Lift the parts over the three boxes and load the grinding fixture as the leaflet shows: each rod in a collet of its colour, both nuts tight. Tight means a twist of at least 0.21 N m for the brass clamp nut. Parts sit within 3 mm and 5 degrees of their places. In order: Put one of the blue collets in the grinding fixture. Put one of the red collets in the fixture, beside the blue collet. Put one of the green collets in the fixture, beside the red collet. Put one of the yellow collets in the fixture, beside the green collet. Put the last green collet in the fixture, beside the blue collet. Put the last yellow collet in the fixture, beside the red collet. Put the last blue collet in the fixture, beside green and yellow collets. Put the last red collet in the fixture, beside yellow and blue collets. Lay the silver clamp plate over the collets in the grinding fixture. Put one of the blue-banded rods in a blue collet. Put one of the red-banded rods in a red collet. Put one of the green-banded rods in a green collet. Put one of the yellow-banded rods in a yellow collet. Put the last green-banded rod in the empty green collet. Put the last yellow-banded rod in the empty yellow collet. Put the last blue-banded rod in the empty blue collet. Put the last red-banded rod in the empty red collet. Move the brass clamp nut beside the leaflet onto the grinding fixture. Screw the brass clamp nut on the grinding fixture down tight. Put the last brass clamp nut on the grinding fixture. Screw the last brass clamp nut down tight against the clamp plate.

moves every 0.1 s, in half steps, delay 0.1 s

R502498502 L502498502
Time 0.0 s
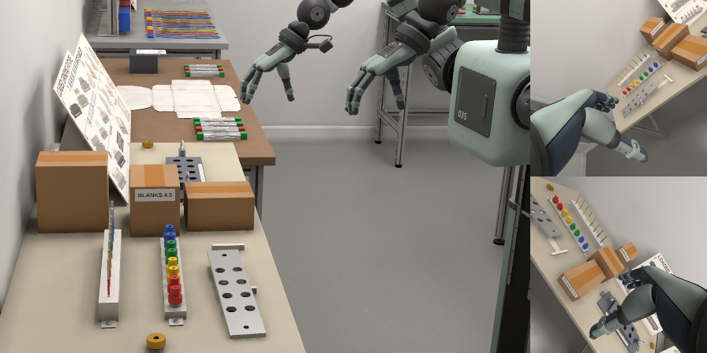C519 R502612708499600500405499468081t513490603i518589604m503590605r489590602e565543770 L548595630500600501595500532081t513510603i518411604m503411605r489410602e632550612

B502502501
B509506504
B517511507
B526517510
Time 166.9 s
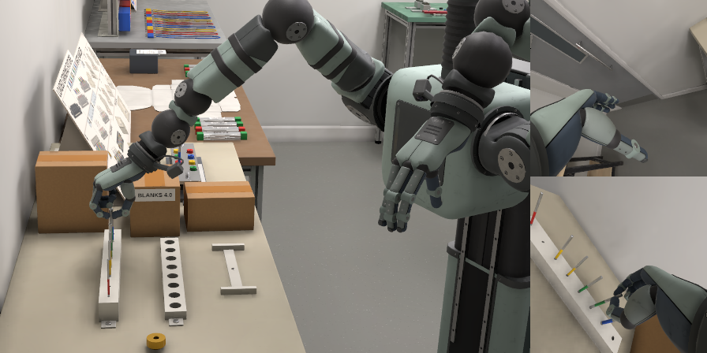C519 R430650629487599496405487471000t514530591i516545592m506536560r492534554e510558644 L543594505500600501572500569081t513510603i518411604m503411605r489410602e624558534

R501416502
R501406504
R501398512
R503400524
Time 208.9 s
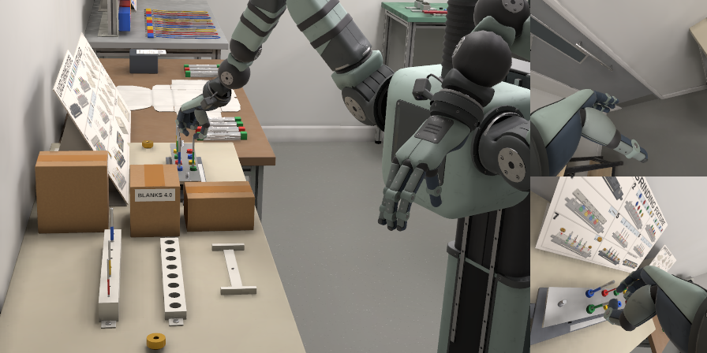C519 R459644737493600505421492560007t515525590i515553592m505536562r492534555e509544685 L543594505500600501572500569081t513510603i518411604m503411605r489410602e624558534

R482500395501476502500
R481500391501476502500
R482500393498476501500
R482500393498474501500
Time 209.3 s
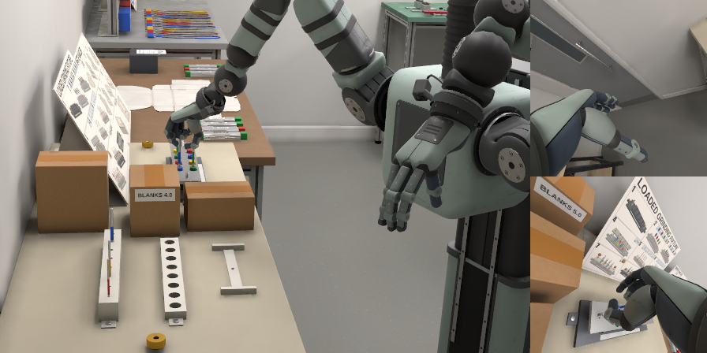C519 R455644713491600504411490544007t515525590i515553592m505536562r492534555e511543673 L543594505500600501572500569081t513510603i518411604m503411605r489410602e624558534

R482500393498474501500
R482500393499476502500
R480500393499476502500
R480500393500474500500e517516443
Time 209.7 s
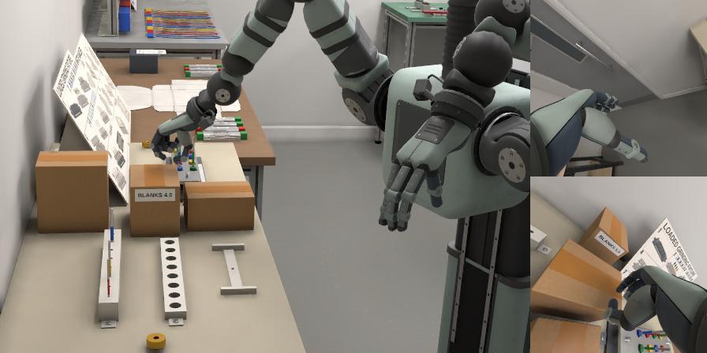C519 R451644689490599502404490527007t515525590i515553592m505536562r492534555e515544660 L544594505500600501572500569081t513510603i518411604m503411605r489410602e624558534

R480500393500474500500
R482500395499474502500e512508469
R482498395499474502500e506502486
R480498395499476502500e500502494
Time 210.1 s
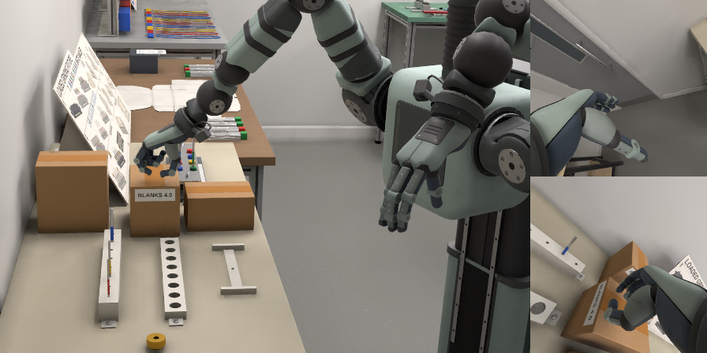C519 R446644669489599501401489511007t515525590i515553592m505536562r492534555e519547650 L544594505500600501572500569081t513510603i518411604m503411605r489410602e624558534

R478498396498478501500e496508493
R478500396500478500500e490510495
R480500393501476502500e486514494
R480498393499476502500
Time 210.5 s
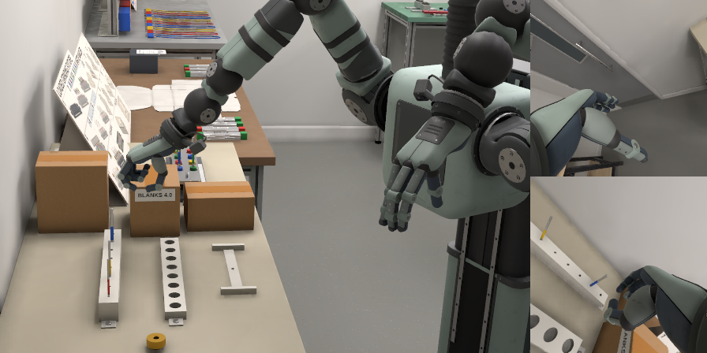C519 R441644643489599498401489491007t515525590i515553592m505536562r492534555e519548649 L544594505500600501572500569081t513510603i518411604m503411605r489410602e624558534

R480498395499476502500
R482500395498476501500e478526488
R481500397498476501500e473528491
R481500412499478502500e477532484
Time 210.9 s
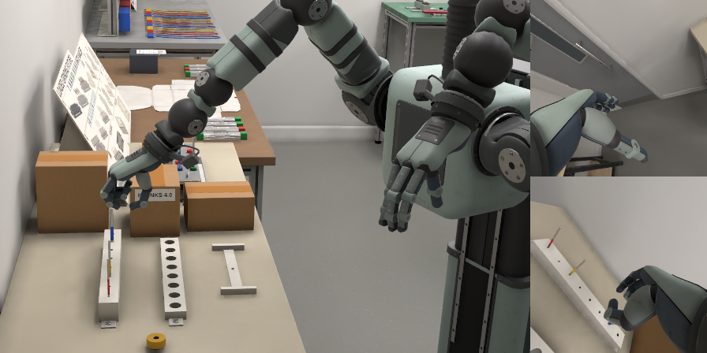C519 R437644619488599496404488473007t515525590i515553592m505536562r492534555e515552645 L544594505500600501572500569081t513510603i518411604m503411605r489410602e624558534

R485504425501480502500
R492516450500486500500
R497526476
R500522494
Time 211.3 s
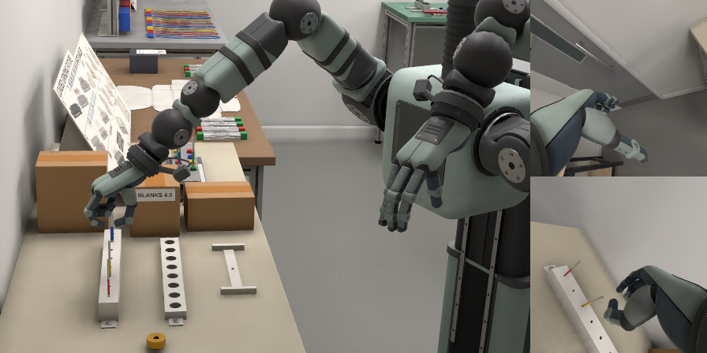C519 R434646602489599495409488461007t515525590i515553592m505536562r492534555e511558642 L544594505500600501572500569081t513510603i518411604m503411605r489410602e624558534

hold
R501498502
hold
R501500502
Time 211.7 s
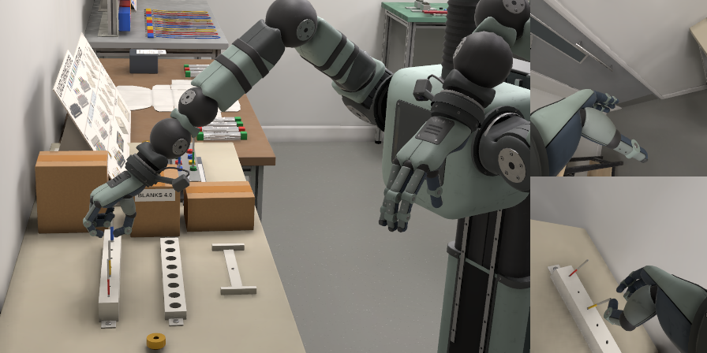C519 R434649601489599495409487460007t515525590i515553592m505536562r492534555e510560641 L544594505500600501572500569081t513510603i518411604m503411605r489410602e624558534

R499512504
R499522504
R499526504
R501522504
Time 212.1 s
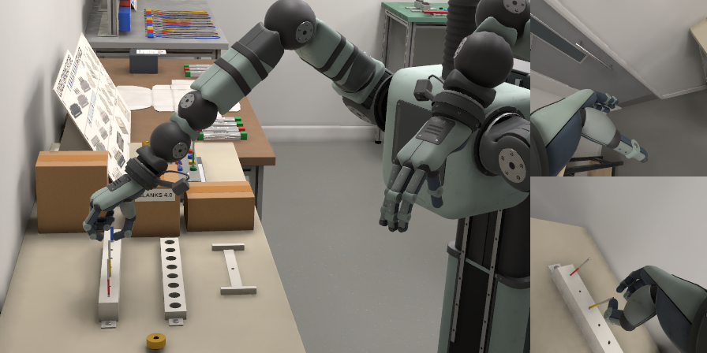C519 R433651601489599495409487460007t515525590i515553592m505536562r492534555e509562641 L544594505500600501572500569081t513510603i518411604m503411605r489410602e624558534

R501512504
hold
hold
hold
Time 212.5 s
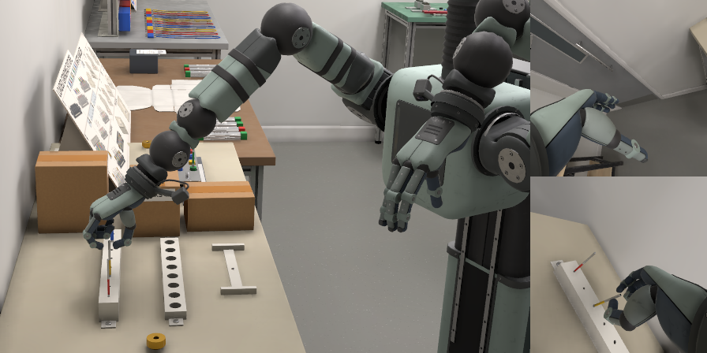C519 R433654601488599495409487460007t515525590i515553592m505536562r492534555e508564640 L544594505500600501572500569081t513510603i518411604m503411605r489410602e624558534

hold
hold
hold
R499498504
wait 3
Rt500503500i500496500
Rt500504500i501495500
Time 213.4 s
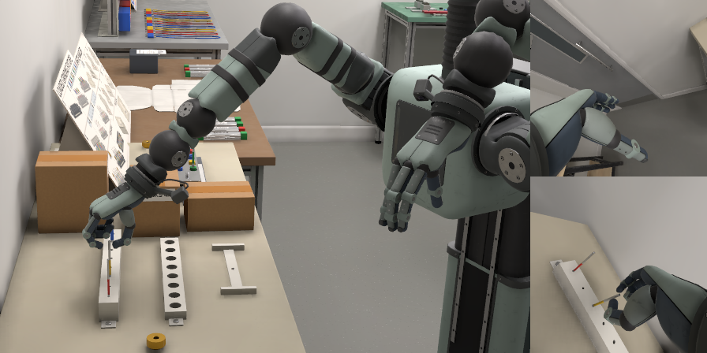C519 R433654601488599495409487460007t515525590i515553592m505536562r492534555e508564640 L544594505500600501572500569081t513510603i518411604m503411605r489410602e624558534

Rt500504500i501495500
Ri501495500
Rt500502500i500495500
Rt500502500i500495500
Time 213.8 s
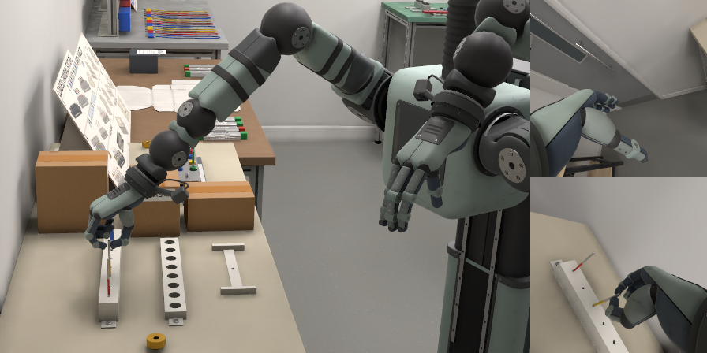C519 R433654601489599495409487460000t515529590i516547592m505536562r492534555e508564640 L544594505500600501572500569081t513510603i518411604m503411605r489410602e624558534

Rt500503500i500496499
Rt500501500i500499500
Rt500501499i500498499m500500499
Rm500500498r500500499
R501500504t500502499r500500498
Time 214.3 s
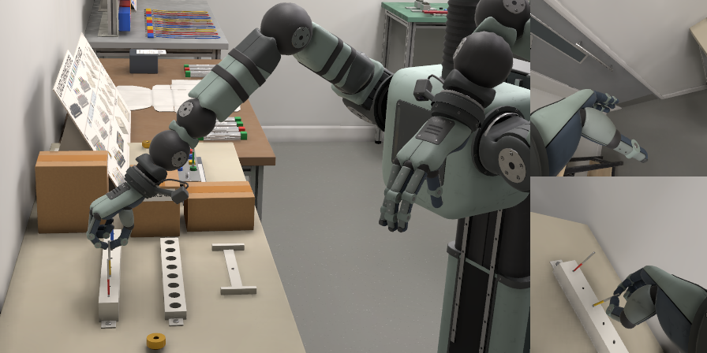C519 R433654601488599495409487460000t515531591i516545592m505536562r492534555e508564640 L544594505500600501572500569081t513510603i518411604m503411605r489410602e624558534

Rm500500498
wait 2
Rt500501500
Rt500499500i500499500m500500501
Ri500501500
Rt500499500
Rt500499500i500502500
Rt500498500i500502500
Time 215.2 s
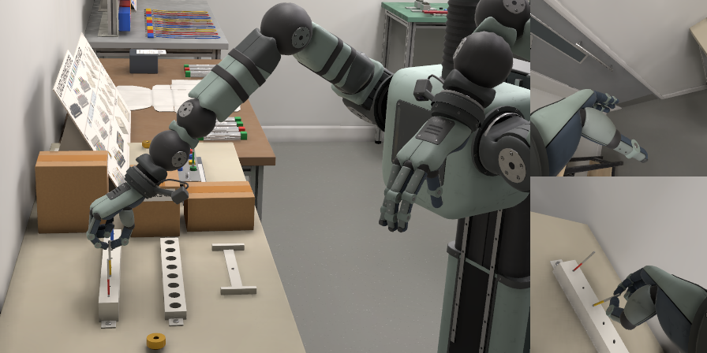C519 R433654601489599495409487460000t514529591i516545592m506536561r492534553e508564640 L544594505500600501572500569081t513510603i518411604m503411605r489410602e624558534

Rt500495500i499505500
Rt500495500i499508500m500500501r500500501
Rt500497500r500500502
Rt501500500m500500501
Rm500500501
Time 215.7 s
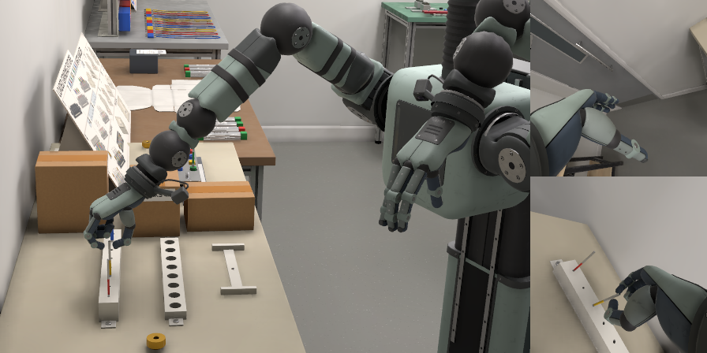C519 R433654601489599495409487460007t514525591i515552592m506536561r492534554e508564640 L544594505500600501572500569081t513510603i518411604m503411605r489410602e624558534

Rt500501500
hold
hold
R502498501
R504498499
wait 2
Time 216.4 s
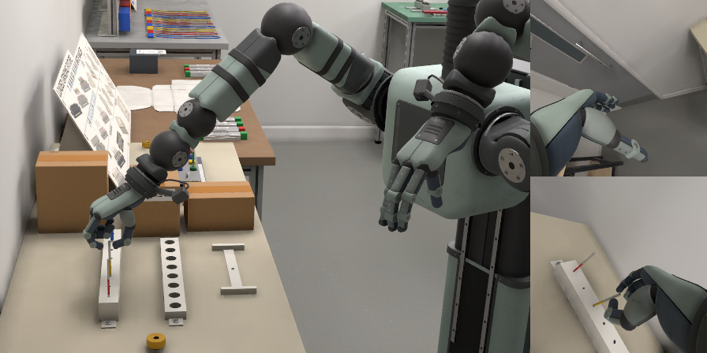C519 R433654601489599495409487460007t514526591i515554592m506536562r492534555e508564640 L544594505500600501572500569081t513510603i518411604m503411605r489410602e624558534

hold
Rt500502500i500496500
Rt500504500i500494500
hold
Ri501494499
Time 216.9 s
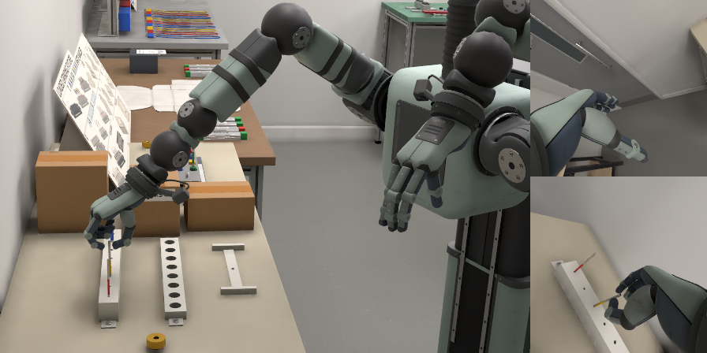C519 R434654601488599495409487460004t514527591i515551592m506536562r492534555e509564640 L544594505500600501572500569081t513510603i518411604m503411605r489410602e624558534

Rt500502500i501494499
Rt500502500i501495499
Rt500503500i500496500
Rt500500499i500499499
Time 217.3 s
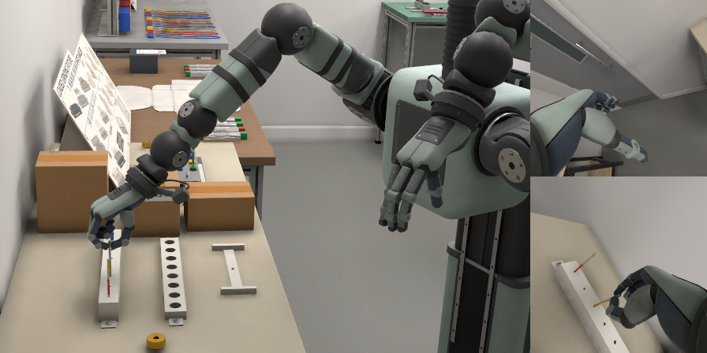C519 R434654601488599495409487460000t514530591i516545592m506536562r492534555e509564640 L544594505500600501572500569081t513510603i518411604m503411605r489410602e624558534

Rm500500499r500500499
Rm500500498r500500498
Rt500502499i500498499
Ri500498500m500500498
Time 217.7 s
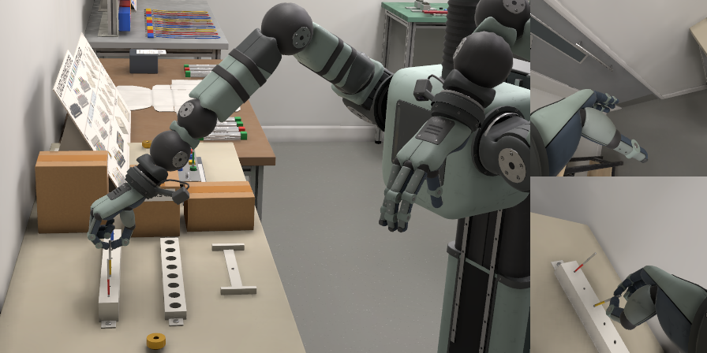C519 R434654601489599495409487460000t514530590i516544591m506536561r492534554e509564640 L544594505500600501572500569081t513510603i518411604m503411605r489410602e624558534

hold
R501488504
R501466504r500501499
R502446506
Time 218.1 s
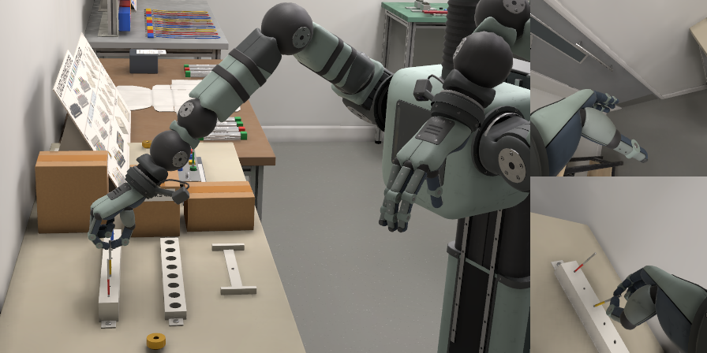C519 R434653601489599495409487460000t514530590i516544592m506536559r492534553e509563640 L544594505500600501572500569081t513510603i518411604m503411605r489410602e624558534

R502434506t501502500
R505436524500504500500
R509444554500510500500
R515454581500516500500
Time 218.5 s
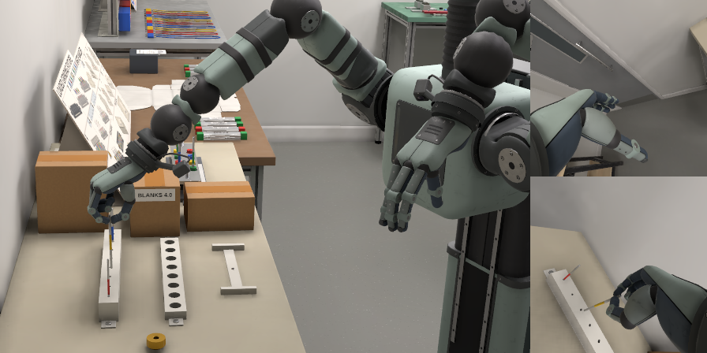C519 R434641603488599495409487461000t515530591i516544592m506536559r492535552e513556643 L544594505500600501572500569081t513510603i518411604m503411605r489410602e624558534

R517458595500518500500
R517458601500520500500
R517460603500520500500
R517460603500520500500
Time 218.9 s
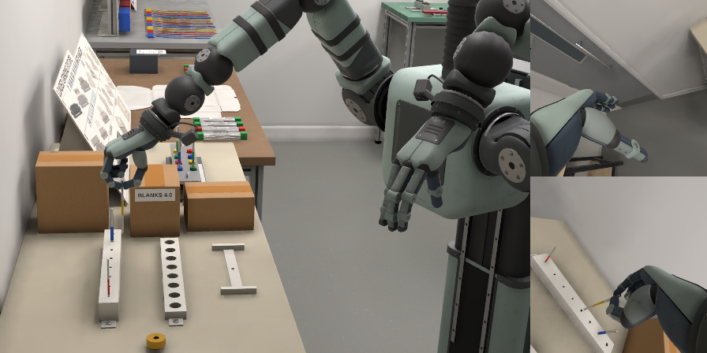C519 R437632622487599496405487473000t515530591i516544592m506536559r492535552e520545651 L544594505500600501572500569081t513510603i518411604m503411605r489410602e624558534

R518460605500520500500
R517462603500520500500
R517462603502520499500
R518464605502518499500
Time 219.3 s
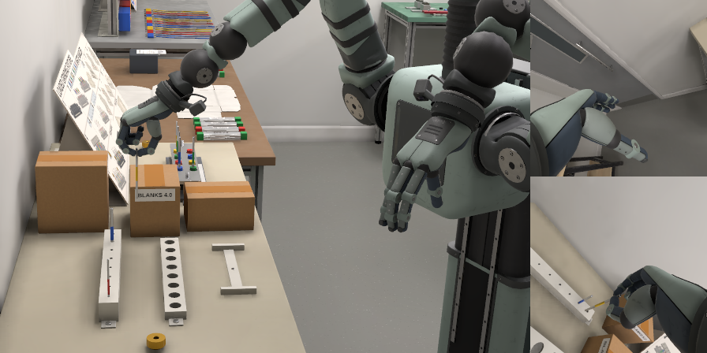C519 R440625641487599497402486486000t515530591i516544592m506536559r492535552e527537661 L544594505500600501572500569081t513510603i518411604m503411605r489410602e624558534

R518470605500518500500
R518476607500520500500
R519484609500522500500e522490519
R519490609502522499500e516498489
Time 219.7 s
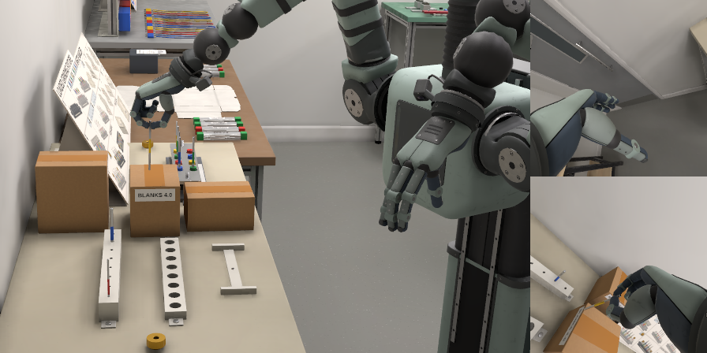C519 R444617666486599500401486502000t515530591i516544592m506536559r492535552e533532672 L544594505500600501572500569081t513510603i518411604m503411605r489410602e624558534

R519494609502522499500e505504476
R519496609500522500500e493506475
R519498609500522500500e481510478
R518500612500522500500e470512484
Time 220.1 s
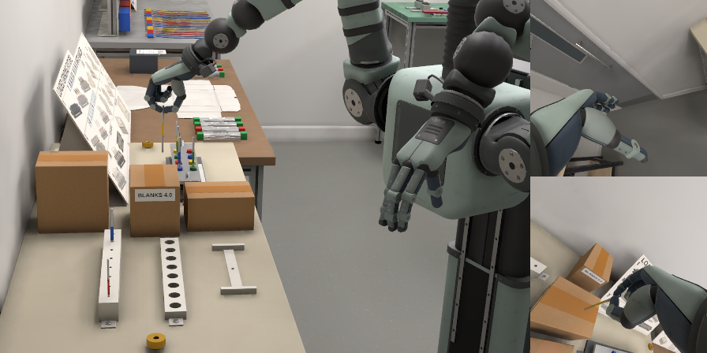C519 R448616689487599502403486518000t515530591i516544592m506536559r492535552e535532669 L544594505500600501572500569081t513510603i518411604m503411605r489410602e624558534

R518500612500522500500e462516490
R519500611500522500500e455518496
R519500609502522499500e458514512
R519498611502522501500e467506537
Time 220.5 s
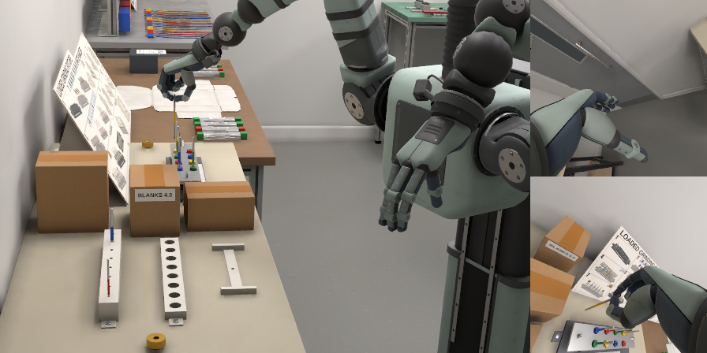C519 R452616712487599504407486534000t515530591i516544592m506536559r492535552e528535667 L544594505500600501572500569081t513510603i518411604m503411605r489410602e624558534

R519498609501522502500e476502553
R520500607500522500500e478502554
R518500599500524500500
R516518585500522500500
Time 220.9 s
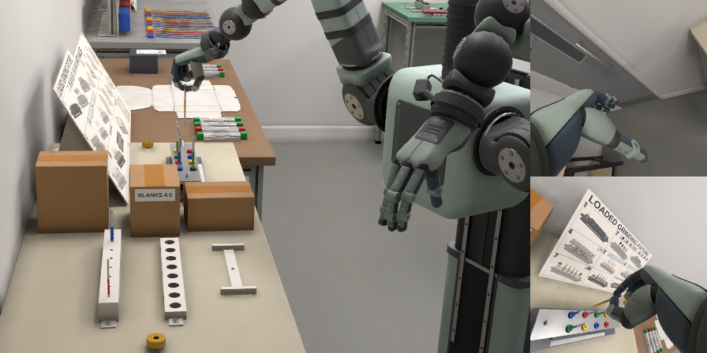C519 R456616735488599507413486548000t515530591i516544592m506536559r492535552e522536677 L544594505500600501572500569081t513510603i518411604m503411605r489410602e624558534

R514548569e449530540
R509574547502504501500e440540536
R505588524e445540534
R504582505e458534529
